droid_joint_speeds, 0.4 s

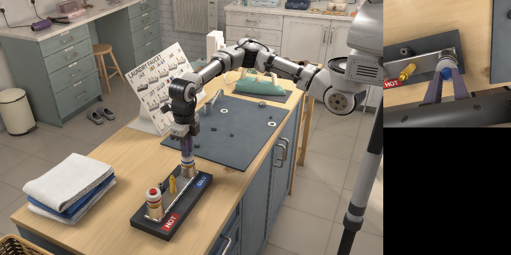R joints 10 103 -90 97 -77 89 84, 643 332 147, 0 -1 -100, 6 -100 1, 19. Torso joints 668. Base. Camera 106 1108 838, 46 -70 -54, -85 -52 -5

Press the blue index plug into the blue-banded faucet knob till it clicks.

[0.00, -0.01, -0.01, 0.00, -0.01, -0.01, 0.00, 1.00, 0.000, 0.000, 0.000, 0.000]
